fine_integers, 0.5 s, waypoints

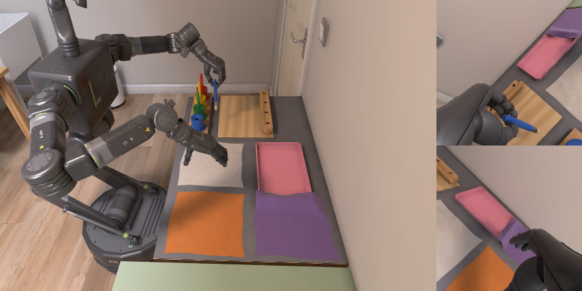R 531 -262 211, 0 0 -100, 97 26 0, 96, tips 15 -12 123, 21 106 124, 4 106 125, -13 107 122, -28 104 102. L 500 171 231, 0 0 -100, -99 13 0, 4, tips 15 -35 123, 23 -57 125, 6 -52 125, -10 -43 56, -22 -41 51. Base. Camera 696 -934 891, -13 73 -67, 99 14 -4
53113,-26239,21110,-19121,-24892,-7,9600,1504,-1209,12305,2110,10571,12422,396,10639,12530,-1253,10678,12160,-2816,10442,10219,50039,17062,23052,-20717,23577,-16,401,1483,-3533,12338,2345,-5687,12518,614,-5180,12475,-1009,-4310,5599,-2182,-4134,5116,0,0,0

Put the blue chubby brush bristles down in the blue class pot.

53083,-26262,21145,-19130,-24905,-8,9600,1492,-1200,12307,2112,10562,12425,393,10631,12533,-1256,10666,12164,-2816,10434,10224,42283,12962,21951,-20656,23723,34,0,1525,-4920,11845,2146,-4712,12134,593,-4779,12270,-1021,-4338,5578,-2129,-4091,5151,2,-17,0
